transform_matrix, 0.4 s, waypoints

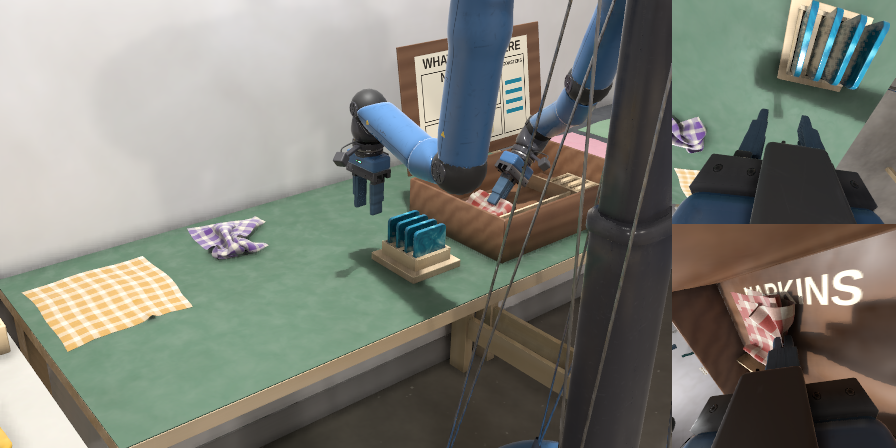R 456 -282 833, 1 67 -74, -1 -74 -67, 2. L 427 164 952, 0 0 -100, -100 0 0, 44. Base. Camera -858 1213 1678, 73 -54 -42, -60 -80 -1
right matrix: 1.000 -0.013 0.009 0.456 -0.016 -0.744 0.669 -0.282 -0.002 -0.669 -0.744 0.833; gripper: 0.002
left matrix: -0.003 -1.000 0.001 0.427 -1.000 0.003 -0.003 0.164 0.003 -0.001 -1.000 0.952; gripper: 0.044
base: 0.000 0.000 0.000

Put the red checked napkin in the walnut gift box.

right matrix: 1.000 -0.014 0.009 0.456 -0.016 -0.743 0.669 -0.287 -0.003 -0.669 -0.743 0.835; gripper: 0.022
left matrix: 0.004 -1.000 -0.001 0.427 -1.000 -0.004 -0.001 0.164 0.001 0.001 -1.000 0.952
base: 0.000 0.000 0.001
